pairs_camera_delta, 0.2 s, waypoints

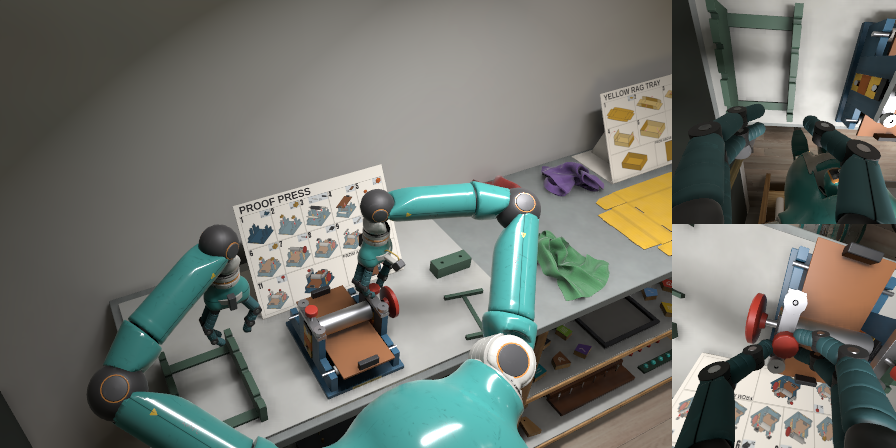R 88 145 1414, 1 78 63, -72 44 -54, 20, tips 0 -19 145, 12 18 146, -12 17 146. L -212 221 1252, 0 79 62, 90 -28 35, 42, tips 0 30 145, 12 -29 147, -12 -29 147. Base. Camera 1177, 0 -78 -63

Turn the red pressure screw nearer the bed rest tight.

R: position x=+0 y=-1 z=-1 rotation rx=+0.1 ry=+13.3 rz=+10.6 grip=+3 thumb thumb_x=+0 thumb_y=-2 thumb_z=+0 index index_x=+0 index_y=+2 index_z=+0 middle middle_x=+0 middle_y=+2 middle_z=+0 | L: position x=+0 y=+1 z=+0 index index_x=+0 index_y=+0 index_z=+0 middle middle_x=+0 middle_y=+0 middle_z=+0 | base forward=+0 left=+0 turn_left=+0.0
